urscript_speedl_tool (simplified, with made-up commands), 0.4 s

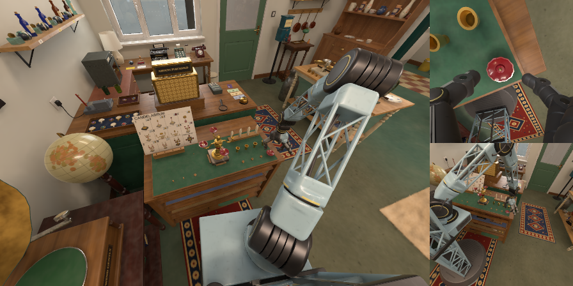R 425 819 664, -1 100 0, 98 1 -21, 70, tips 0 -48 176, 30 125 157, 0 45 178, -30 124 157. Base. Head -8 49. Camera 909, 0 75 66, 100 0 0

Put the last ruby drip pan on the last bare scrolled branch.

speedl(in_tool([-0.005, 0.000, 0.020, -0.01, 0.00, 0.00]), a=5)
rq_move(136)
set_thumb([0.000, 0.000, 0.000])
set_index([0.000, 0.000, 0.000])
set_middle([0.000, 0.000, 0.000])
set_ring([0.000, 0.000, 0.000])
set_base([0.000, 0.000, 0.000])
set_head([0.00, 0.00])
